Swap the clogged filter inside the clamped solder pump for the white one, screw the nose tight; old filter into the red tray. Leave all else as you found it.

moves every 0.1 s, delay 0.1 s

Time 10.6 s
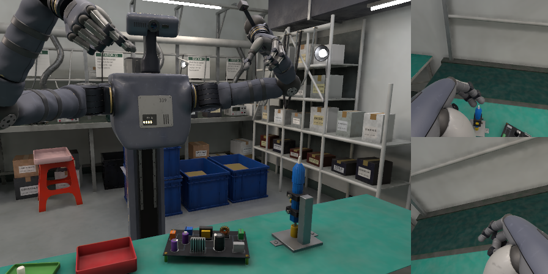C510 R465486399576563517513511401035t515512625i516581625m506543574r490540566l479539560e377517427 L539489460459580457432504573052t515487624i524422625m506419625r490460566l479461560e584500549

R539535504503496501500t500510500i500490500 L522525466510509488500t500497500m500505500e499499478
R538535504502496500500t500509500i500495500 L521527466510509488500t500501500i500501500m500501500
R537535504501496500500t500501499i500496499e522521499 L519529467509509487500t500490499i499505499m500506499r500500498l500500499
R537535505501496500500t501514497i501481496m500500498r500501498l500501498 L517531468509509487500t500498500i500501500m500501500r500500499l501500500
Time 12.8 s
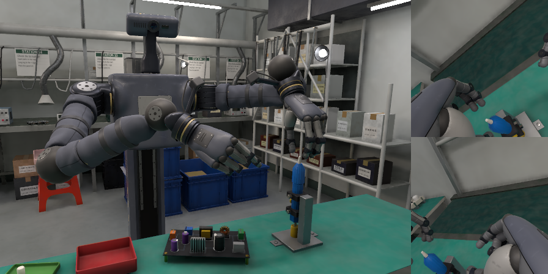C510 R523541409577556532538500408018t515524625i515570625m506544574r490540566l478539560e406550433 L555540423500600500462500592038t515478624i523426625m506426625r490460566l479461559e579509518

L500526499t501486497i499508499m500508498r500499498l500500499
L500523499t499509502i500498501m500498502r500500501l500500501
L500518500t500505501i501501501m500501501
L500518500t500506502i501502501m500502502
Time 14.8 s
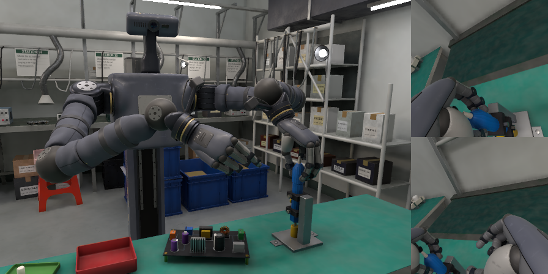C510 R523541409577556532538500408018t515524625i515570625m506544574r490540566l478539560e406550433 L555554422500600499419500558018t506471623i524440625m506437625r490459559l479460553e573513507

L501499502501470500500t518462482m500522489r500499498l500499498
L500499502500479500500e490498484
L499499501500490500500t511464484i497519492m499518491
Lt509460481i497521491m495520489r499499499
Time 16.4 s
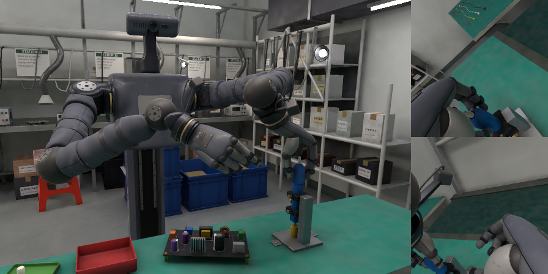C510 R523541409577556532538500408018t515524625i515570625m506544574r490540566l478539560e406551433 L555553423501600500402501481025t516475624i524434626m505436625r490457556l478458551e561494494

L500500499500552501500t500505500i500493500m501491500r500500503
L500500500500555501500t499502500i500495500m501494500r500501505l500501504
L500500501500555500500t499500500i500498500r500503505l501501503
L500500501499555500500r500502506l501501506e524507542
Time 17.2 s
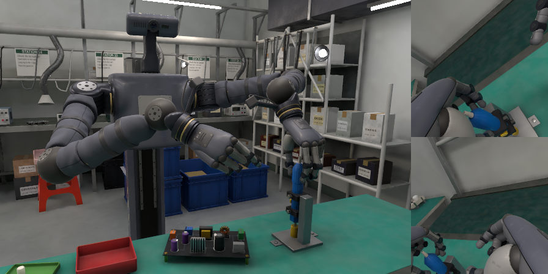C510 R523541409577556532538500408018t515524625i515570625m506544574r490540566l478539559e406551433 L555553423501600501478499597037t515479624i524428626m507428625r490459565l478461559e579500523

L501499500500540501500
L500499500500540500500
L500500499499541500500e499526490
L500500499499543500500e495534480
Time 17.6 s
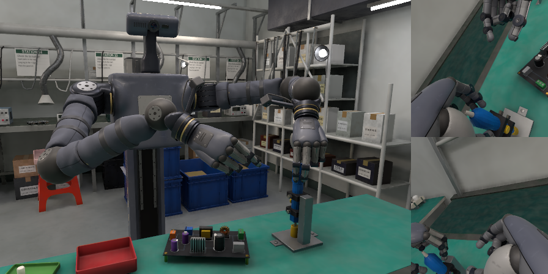C510 R523541409577556532538500408018t515524625i515570625m506544574r490540566l478539559e406551433 L555553423500600501538499593037t515479624i524428626m507428625r490460566l478461559e580507521

L501502501500546500500t500495500i500506500m500505500e488529470
L500501501500550500500
L499500500500549500500i500506500
L499500500500539499500t499496500i500506499m500505500
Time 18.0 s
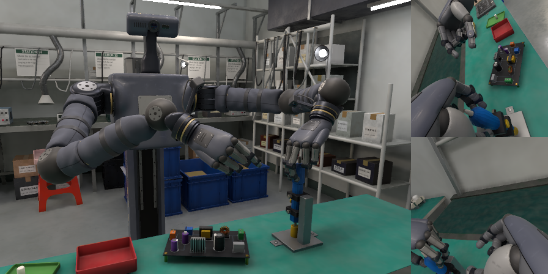C510 R523541409577556532538500408018t515524625i515570625m506544574r490540566l478539559e406551433 L555553423499600500589501545028t516475624i524432626m507432625r490460566l478461559e573516506

L499499500500520499500i500506499
L500499500500495499500t499501500i500501500m500505500
L501499500500473499500t499499500m499500500e517499526
L502500501500457500500t500492498i499503499m500502499
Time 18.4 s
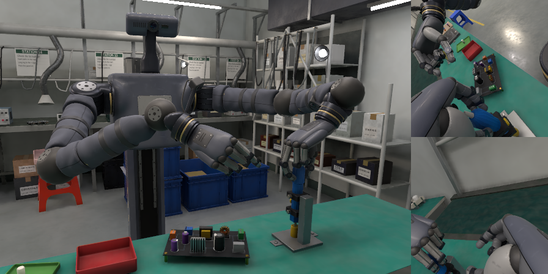C510 R523541409577556532538500408018t515524625i515570625m506544574r490540566l478539559e406551433 L555553423500600500595500532025t515475625i524435626m507435626r490460566l478461559e573515506

L501500501500450500500t501486497i499507498m500505498r500500497l501500498
L501500500500451500500t502483495i499510497m500509496
L501499500499454500500r500500497l501500497e512490528
L500499500499457500500m499509497r500500497
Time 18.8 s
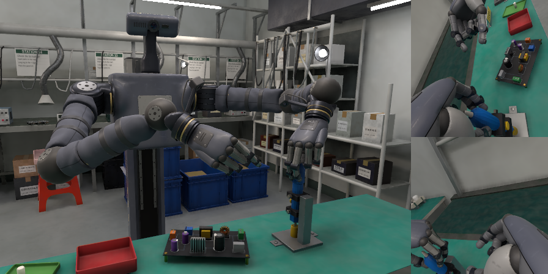C510 R523541409577556532538500408018t515524625i515570625m506544574r490540566l478539559e406551433 L555553423500600501551499586021t515471624i524436625m507435625r490460563l479461557e580513521

L500499500499458500500i498510497l500500498
L500499500500457500500r500500497l500500498
L500499500500455500500r500500497l500499498
L500500499500454500500
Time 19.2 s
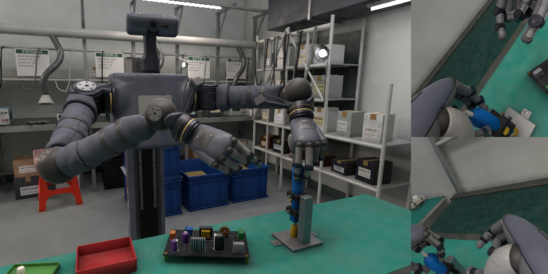C510 R523541409577556532538500408018t515524625i515570625m506544574r490540566l478539560e406551433 L555553423500600501489499599021t515472624i525436625m506436625r490460560l479460555e580509522

L500500500500451500500r500499497l500499498
L500499500500447500500t502487497i498508498m500507498l500499498
L500500500500445500500t501489498i498507498m500505498e479492460
L500500500500444500500t502488497m500506498r500499499l500499498
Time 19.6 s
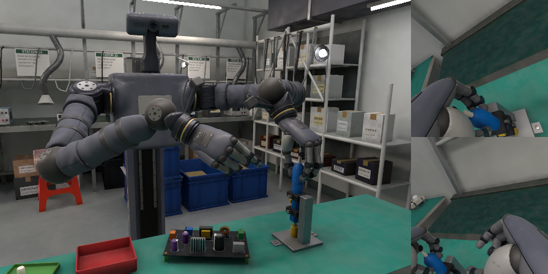C510 R523541409577556532538500408018t515524625i515570625m506544574r490540566l478539559e406551433 L555553423500600500423500564021t515472624i524436625m506436625r490459557l478459552e574507508

L500500500500445500500t502486496m500506497e472494459
L500500500501447500500t501490498i499505499m500504499e468485460
L500500500501456500500t501496499i500502499m500501499l500500501e471478470
L500499500500468499500t500501500i500499500m500499500r500501500e478482481
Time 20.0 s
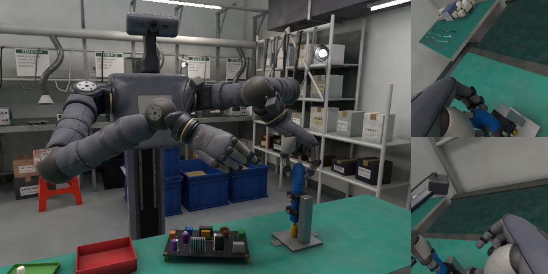C510 R523541409577556532538500408018t515524625i515570625m506544574r490540566l478539559e406551433 L555553423500600500401500488022t514473624i524436625m506436625r490458557l478458551e561501493

L500499501500492500500t501502500i500498500m500498500
L500500500500516500500t501503500i500497500m500497500
L501500500500536500500t501504500i500496500m500496500e519491523
L500500501500549500500t500505500i500494500m500494500r500500503l501502503
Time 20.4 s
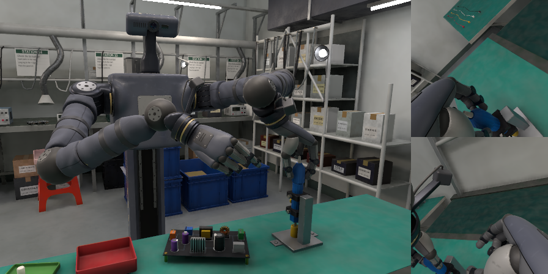C510 R523541409577556532538500408018t515524625i515570625m506544574r490540566l478539559e406551433 L555553423500600500400500498029t515476624i524433625m506432625r490459557l478458552e563497496

L500499501500554500500t500503500r500501504l500501503
L500500500500555501500t500501500r500500507l501502505e528503542
L500500500500555501500
L500499501500554500500l501501504
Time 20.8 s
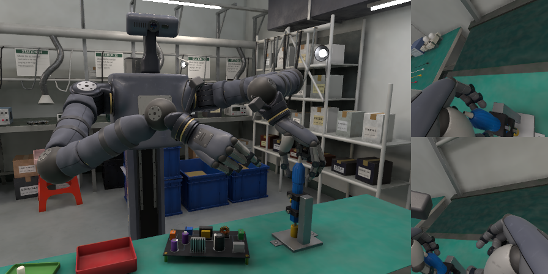C510 R523541409577556532538500408018t515524625i515570625m506544574r490540566l478539559e406551433 L555553423500600501424499565036t515479624i524428625m506428625r491460562l479460556e575498513

L499499501499550500500r500500502l500500502e515508532
L500500500499545501500r500500502l500500502
L501500499499542501500
L501500499500540501500
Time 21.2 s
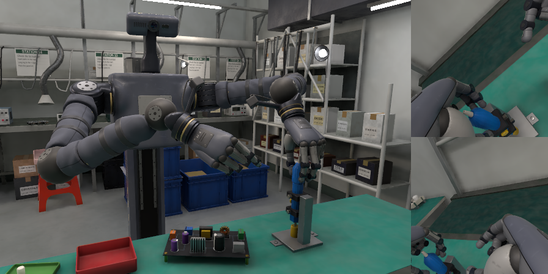C510 R523541409577556532538500408018t515524625i515570625m506544574r490540566l478539560e406551433 L555553423500600500495500600036t515479624i524428625m506428625r491460566l479461559e580502523

L501499500500539501500
L500499500499541500500
L500500499499543500500e496527483
L500501500500544500500t500496500i500505500m500505500e491528474
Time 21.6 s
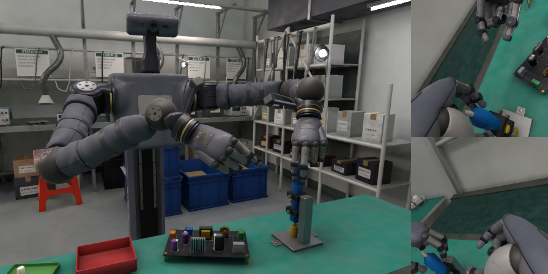C510 R523541409577556532538500408018t515524625i515570625m506544574r490540566l478539559e406551433 L555553423500600500554500584036t515479624i524428625m506428625r491460566l479461560e580510520

L500502500501548500500t500495500
L500500499500551500500i500505500m500505500
L499499500499544500500t500496500i500506500m500505500
L499499501499530500500t500496500i500506500m500505500
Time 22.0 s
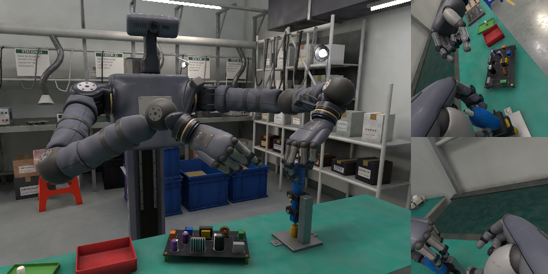C510 R523541409577556532538500408018t515524625i515570625m506544574r490540566l478539559e406551433 L555553423499600500593501536026t515474624i524433626m506433625r491460566l479461560e571515504

L500499501500505499500t500501500i500506500m500505500
L501499500501482499500t500499500i499502500m500501500
L501500500500464499500t500492498i499504498m500503498r499500499l500500499e521500534
L502500500500452499500t502485496i498507497m500506497r499500497l500500497
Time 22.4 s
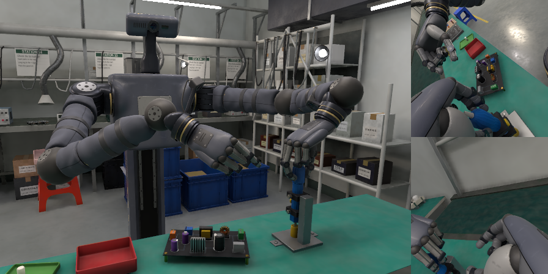C510 R523541409577556532538500408018t515524625i515570625m506544574r490540566l478539559e406551433 L555553423500600501592500538024t515475625i524436626m506436626r491460566l479461560e574515508

L501500501500450500500t502481495i498509497m500508497l501500497
L501500500499453500500t502483496i498510497m500508497r500500497e514491532
L500499500499455500500t502484496r500500497l501499498
L500499500499457500500l501500498
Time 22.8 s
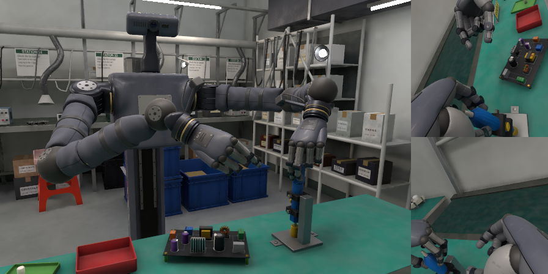C510 R523541409577556532538500408018t515524625i515570625m506544574r490540566l478539559e406551433 L555553423500600501536499593021t515472624i524436626m506436625r490460562l479461556e580512522

L500500500499457500500r500500497l500500498
L500500500500456500500r500499497l500500498e499504496
L500500500500455500500
L500499500500460500500r500499497l500499498
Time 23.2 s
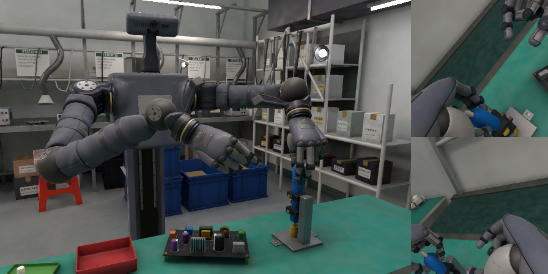C510 R523541409577556532538500408018t515524625i515570625m506544574r490540566l478539559e406551433 L555553423500600501479499598021t515472624i524436626m506436625r490459559l479460554e580511521

L500499500500468500500
L500499500499481500500
Lr500499499l500499499
L500500500500499500500
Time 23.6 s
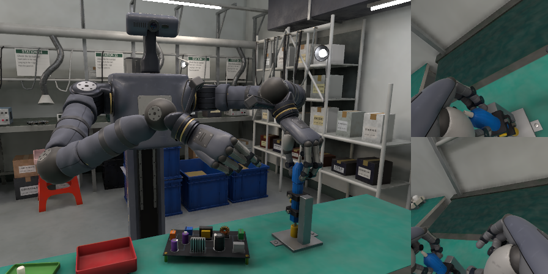C510 R523541409577556532538500408018t515524625i515570625m506544574r490540566l478539559e406551433 L555553423500600499443500582021t515472624i524436626m506436625r490459557l478459552e578511516

hold
Lr500499499l500499499
L500499500500493500500
L500499500500483500500
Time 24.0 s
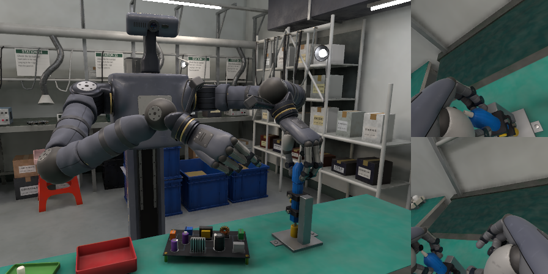C510 R523541409577556532538500408018t515524625i515570625m506544574r490540566l478539559e406551433 L555553423500600500440500580021t515472624i524436626m506436625r490457556l478458551e578511515

L500500500500472500500
L500500500500462500500
L500500500501458500500
L500500499501457500500e477494466
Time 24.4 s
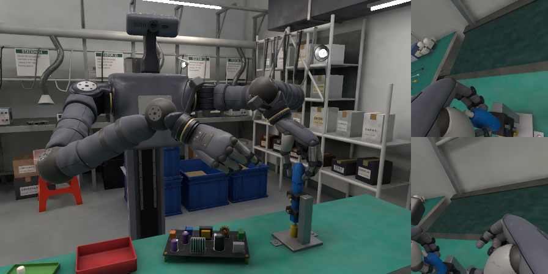C510 R523541409577556532538500408018t515524625i515570625m506544574r490540566l478539559e406551433 L555553423500600500408500539021t515472624i524436626m506436625r490457556l478458551e571511504

L500500500500457500500e477483470
L500500500500458499500t503486496i499508498m500507497e475477472
L500500500501464499500t501494499i500503499m500503499e476477477
L500499500500474500500t500501500i500499500m500499500e481482483
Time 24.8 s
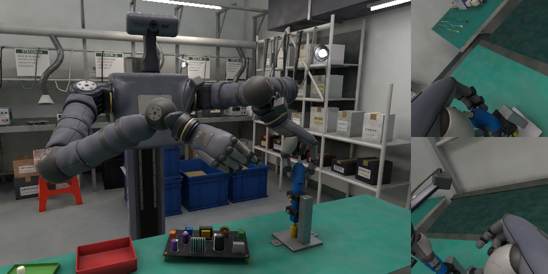C510 R523541409577556532538500408018t515524625i515570625m506544574r490540566l478539559e406551433 L555553423500600500402500478021t515472624i524436626m506436625r490457556l478458551e561502492

L500499500500495500500t500502500i499498500m500498500e493482497
L500499500500516500500t500503500i499497500m500497500e505479511
L501500500500534500500t501504500i500496500m500496500e516481523
L501500500500548501500t501505500i500494500m500493500r500500503l501502503
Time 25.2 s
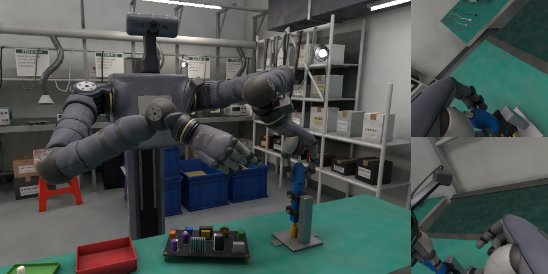C510 R523541409577556532538500408018t515524625i515570625m506544574r490540566l478539559e406551433 L555553423501600500400501496028t514476624i524433626m506432625r490457556l478458551e562494495

L500500501500554501500t501503500m500495500r500501504l500501503
L500500501500555500500r500502507l500501503
L500500500500555500500l501503504
L499499500499554500500r500500504l501502505
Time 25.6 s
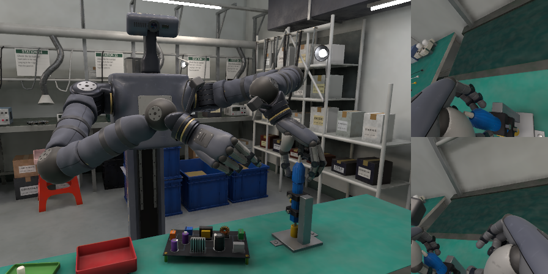C510 R523541409577556532538500408018t515524625i515570625m506544574r490540566l478539560e406551433 L555553423500600501430499571036t515479624i524428626m506428626r490459562l478460555e574496513

L500499500499550500500r500500502e516510532
L501499500499546501500r500500502l500499503
L500500500499543501500
L500500500500540500500r500500502l500500501
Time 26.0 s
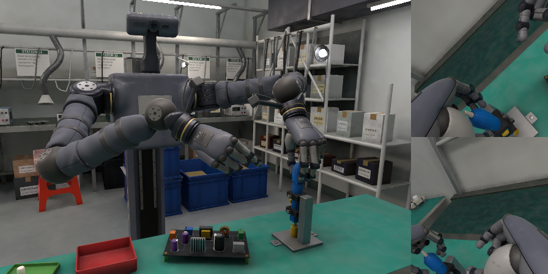C510 R523541409577556532538500408018t515524625i515570625m506544574r490540566l478539559e406551433 L555553423500600500494500600036t515479624i524428626m506428626r490459565l479461559e580501524

L501499499500539500500r500501501
L501500499500540501500
L500500500500542500500e497527486
L500500500499544500500t500496500i500504500m500504500e493529476
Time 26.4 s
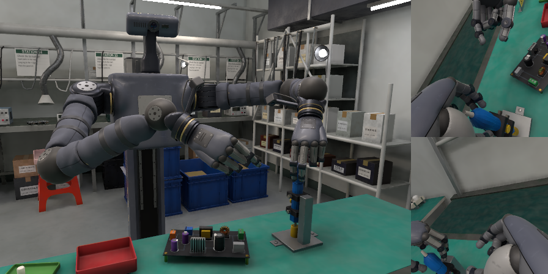C510 R523541409577556532538500408018t515524625i515570625m506544574r490540566l478539560e406551433 L555552423500600500559499581036t515479624i524428626m506428626r490460566l478461560e580509520

L501502501500548500500t500495500i500506500m500506500
L500500500500552500500t500495500i500506500
L498499499500545500500t500495500i500506500m500506500
L498500500500531500500t500496500i500501500m500501500
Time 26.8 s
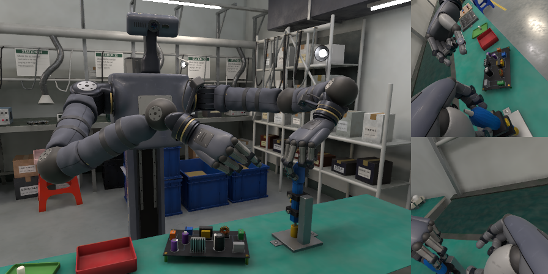C510 R523541409577556532538500408018t515524625i515570625m506544574r490540566l478539559e406551433 L555553423499600500597501525025t516474625i524435626m506435626r490460566l478461560e571514504

L500499501500507499500t500498499i500502499m500501499
L501499500500484499500t500491497i499505498m500503498r500499498l501500499
L501500500500464499500t500485495i499508497m500507497r500500497l501500497e522498535
L501500500500452499500t501483495i499509497m499508497
